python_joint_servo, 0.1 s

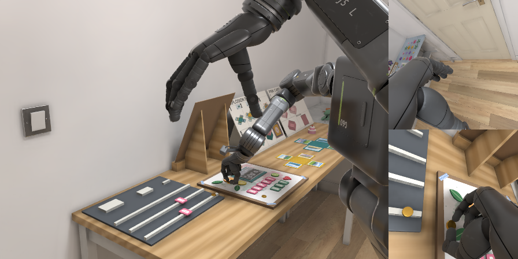R joints 6 81 -49 122 21 -77 123, 280 -463 48, 0 0 -100, 42 -91 0, 5, tips 18 32 107, 18 60 108, 6 44 63, -10 41 57, -22 41 52. L joints 94 59 -49 112 79 -107 46, 418 284 495, 0 0 -100, -100 0 0, 96, tips 15 12 123, 21 -106 124, 4 -106 125, -13 -107 122, -28 -104 102. Torso joints 386. Base. Camera 473 798 609, -4 -96 -27, -100 5 0
right.servo_j([0.099, 1.418, -0.854, 2.123, 0.362, -1.352, 2.155])
right.gripper.move(0.005)
right.move_thumb(0.018, 0.032, 0.107)
right.move_index(0.018, 0.060, 0.108)
right.move_middle(0.006, 0.044, 0.063)
right.move_ring(-0.010, 0.041, 0.057)
right.move_little(-0.022, 0.041, 0.052)
left.servo_j([1.645, 1.027, -0.862, 1.963, 1.378, -1.862, 0.805])
left.gripper.move(0.096)
left.move_thumb(0.015, 0.012, 0.123)
left.move_index(0.021, -0.106, 0.124)
left.move_middle(0.004, -0.106, 0.125)
left.move_ring(-0.013, -0.107, 0.122)
left.move_little(-0.028, -0.104, 0.102)
torso.move(0.386)
base.move(0.000, 0.000, 0.000)

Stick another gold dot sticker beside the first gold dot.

right.servo_j([-0.032, 1.544, -0.924, 2.250, 0.259, -1.309, 2.359])
right.gripper.move(0.000)
right.move_thumb(0.017, 0.036, 0.104)
right.move_index(0.019, 0.054, 0.105)
right.move_middle(0.006, 0.045, 0.062)
right.move_ring(-0.010, 0.042, 0.056)
right.move_little(-0.022, 0.042, 0.051)
